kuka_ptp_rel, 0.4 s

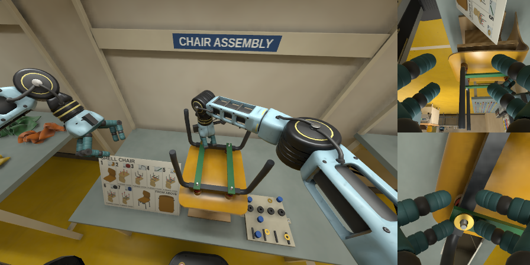R joints 90 0 -96 55 -91 88 37, 551 5 1034, 3 -9 -99, -95 -31 0, 21, tips 19 -19 109, 19 18 109, -19 19 109, -19 -18 109. L joints 82 85 -68 111 -60 95 21, 386 307 1167, -7 -45 -89, 99 -16 0, 54, tips 19 35 117, 19 -35 118, -19 -35 118, -19 35 118. Torso joints 797. Base. Camera 136 9 1502, 72 6 -70, 8 -100 0

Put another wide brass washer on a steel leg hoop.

R: PTP_REL {A1 3.61, A2 4.43, A3 1.82, A4 8.43, A5 1.60, A6 3.27, A7 2.14}
R: GRIP(21.2)
R: SET_ring({ring_x 0.0, ring_y -0.9, ring_z 0.1})
L: PTP_REL {A1 0.02, A2 0.04, A3 0.01, A4 0.09, A5 0.02, A6 -0.01, A7 0.05}
